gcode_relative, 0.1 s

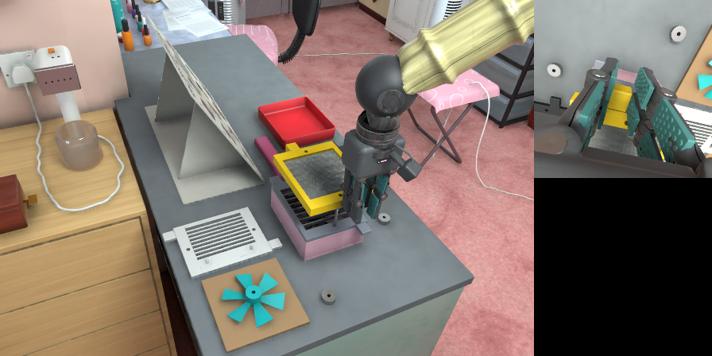R 615 -139 149, 0 1 -100, 39 92 1, 21. Base. Camera 331 394 705, 52 -55 -65, -71 -70 2

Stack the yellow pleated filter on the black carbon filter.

G91 G1 X4.3 Y-11.5 Z6.9 A0.0 B0.1 C0.5 S0.5
